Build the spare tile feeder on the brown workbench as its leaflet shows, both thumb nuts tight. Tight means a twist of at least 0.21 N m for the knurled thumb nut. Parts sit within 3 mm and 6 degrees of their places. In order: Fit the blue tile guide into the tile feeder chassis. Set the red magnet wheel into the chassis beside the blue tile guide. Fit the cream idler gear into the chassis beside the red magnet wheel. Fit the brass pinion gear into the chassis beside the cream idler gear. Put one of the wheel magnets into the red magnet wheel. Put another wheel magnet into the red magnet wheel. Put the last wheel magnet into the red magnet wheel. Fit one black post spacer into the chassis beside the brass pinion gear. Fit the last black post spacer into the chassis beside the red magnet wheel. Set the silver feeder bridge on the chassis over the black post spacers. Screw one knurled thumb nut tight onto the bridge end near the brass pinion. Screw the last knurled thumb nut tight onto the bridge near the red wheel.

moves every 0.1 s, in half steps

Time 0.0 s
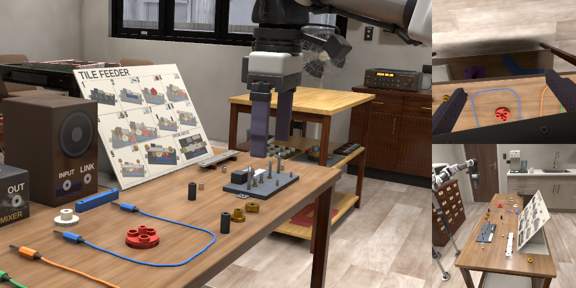C512 R521539425500600500463500407110e585502364

hold
B504498500
B515493500
B530487500
B544482500
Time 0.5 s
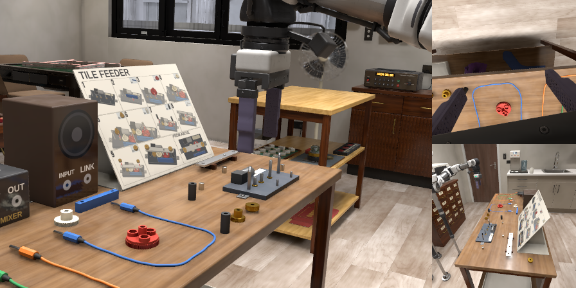C512 R515539431500600500463500407110e580502369

B552478500
B553477500
B549479500
B541483500
B528488500
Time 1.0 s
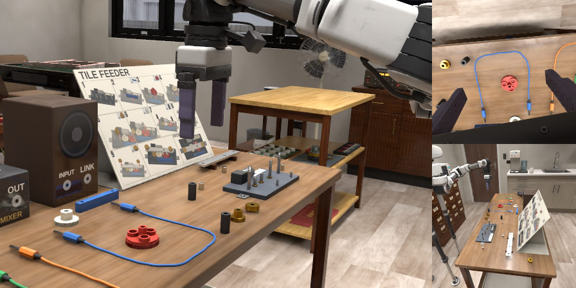C512 R495539451500600500463500407110e560502388

B513494500
hold
hold
hold
hold
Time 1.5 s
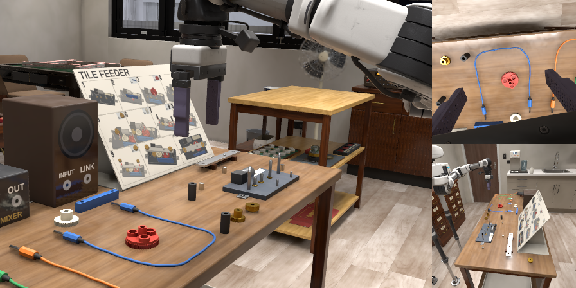C512 R494539452500600500463500407110e558502391

hold
hold
R497500504500498500460e499488503
R490500510500492500460e496472509
R467502532500474500460e473454526
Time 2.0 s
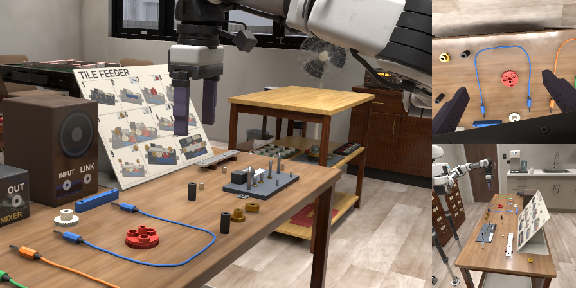C512 R493539453500600500467500406095e558500391

R442508557500454500460
R421530576500438500460
R412558585500428500461
R408580590500424500500
R407592593501424502500
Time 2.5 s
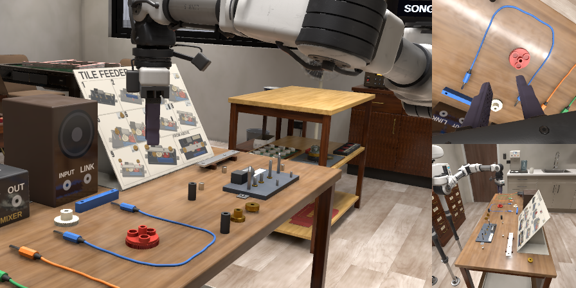C512 R472552474501600500526500403034e537496407

R407598593501424502500
R408598590499424503500
R408598590498426501500
R413596587501430502500
R432580567501444502500
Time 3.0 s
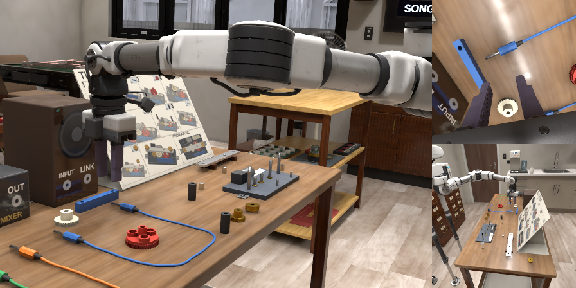C512 R449577497501600500579499439034e516508433

R456558545501462502500
R478530522499480503500
hold
hold
hold
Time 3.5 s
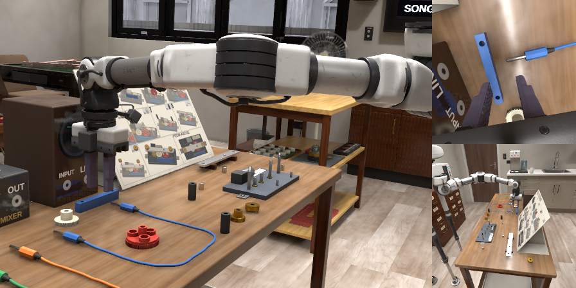C512 R445582501500600500586500449034e512512441

hold
R497504502500502500508
R494510506
R495518507
R497524506500502500500
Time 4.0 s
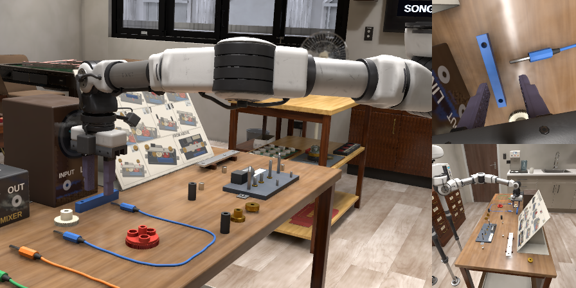C512 R444585502500600500586500448042e511513442

R497528504
R498530501
R498526501
R500520500
hold
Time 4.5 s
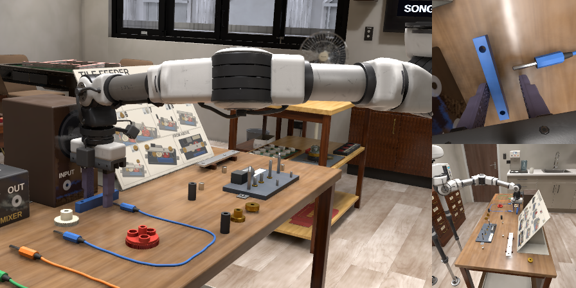C512 R443591502500600500585500448042e511517443

hold
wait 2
R500500500500500500460
R500500500500500500460
R500500500500500500460
R500500500500500500461
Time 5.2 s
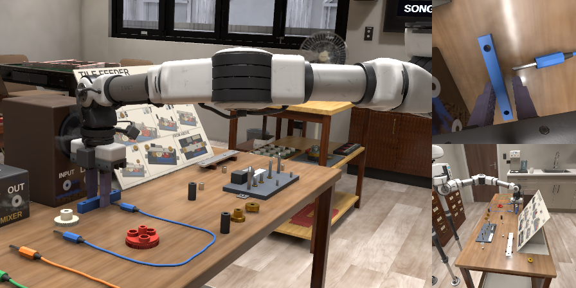C512 R443591502500600500585500448017e511517443

hold
hold
R500496500
R500476500
R508448502
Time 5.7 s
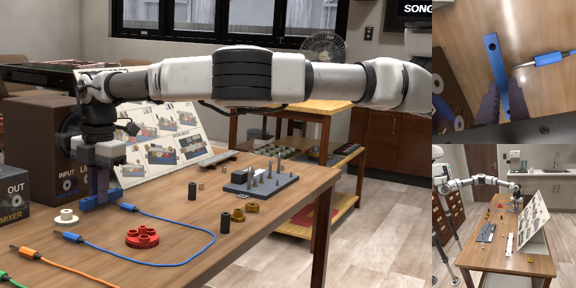C512 R443588502500600500585500448013e511516443

R534420508
R565408519
R596422534
R615446546
R621474554501498497500
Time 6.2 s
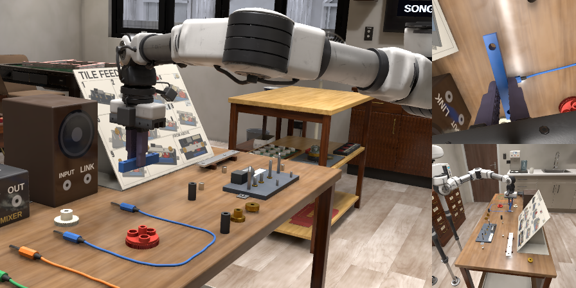C512 R465570510499600500585501448013e515503435

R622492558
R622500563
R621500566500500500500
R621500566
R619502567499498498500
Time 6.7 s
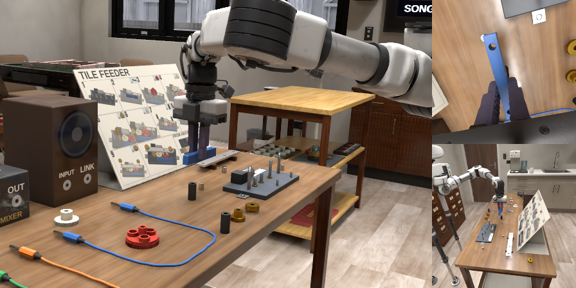C512 R496569526499600500586501449013e515498437

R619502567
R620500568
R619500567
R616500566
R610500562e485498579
